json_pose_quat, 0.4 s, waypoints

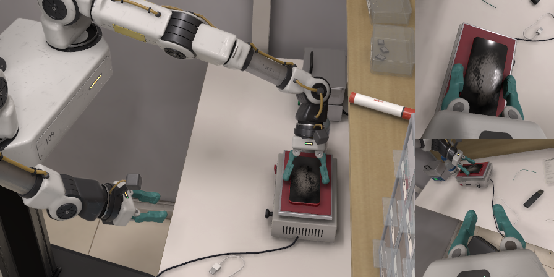R 414 -171 220, 62 60 -51, 64 -76 -10, 29. L 642 128 96, 14 -61 -78, -98 -22 0, 72. Camera 834 -972 1198, -27 69 -67, 94 35 -1
{"right": {"position": [0.414, -0.171, 0.220], "rotation": [0.212, -0.823, -0.275, -0.449], "gripper": 0.029}, "left": {"position": [0.642, 0.128, 0.096], "rotation": [0.206, 0.737, -0.589, 0.260], "gripper": 0.072}}

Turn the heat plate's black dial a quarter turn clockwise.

{"right": {"position": [0.438, -0.134, 0.195], "rotation": [0.147, -0.845, -0.270, -0.437]}, "left": {"rotation": [0.204, 0.738, -0.589, 0.259]}}
